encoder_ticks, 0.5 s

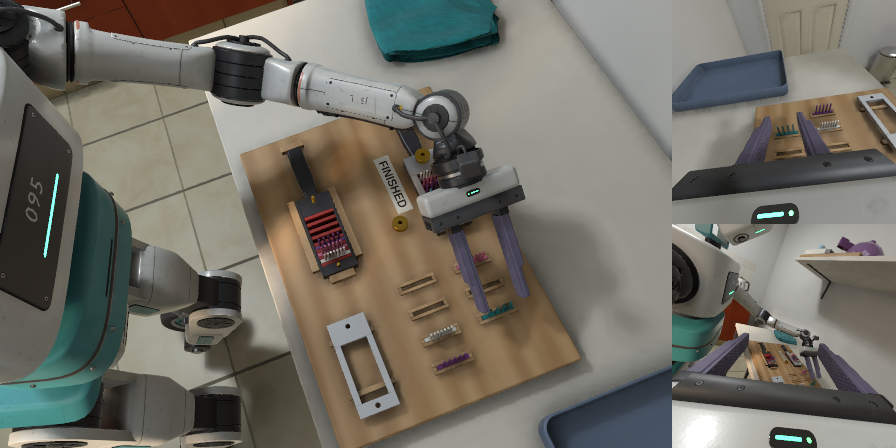R joints -12 45 55 117 -38 94 -60, 290 -302 332, 26 96 -7, 93 -24 27, 128. L joints 61 8 -46 50 -92 59 -58, 657 -66 86, 23 -81 -55, -96 -27 -1, 47. Torso joints 325. Camera 486 -292 849, -6 43 -90, 99 -7 -10
1912,2559,2679,3378,1614,3116,1366,128,2737,2136,1522,2616,999,2720,1393,47,325

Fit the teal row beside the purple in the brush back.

1912,2559,2679,3377,1614,3116,1366,128,2718,2119,1525,2563,1013,2703,1333,47,325
